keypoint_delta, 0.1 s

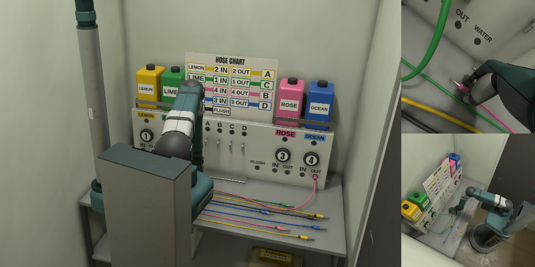R -21 1057 1557, -11 99 3, 27 0 96, 13, tips 15 27 124, 15 67 125, 6 43 74. Base. Camera 1072, 0 45 89, 100 -1 0

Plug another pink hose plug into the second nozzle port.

R500502500501499505498499493t500505500i500496500m500500500 B500500500
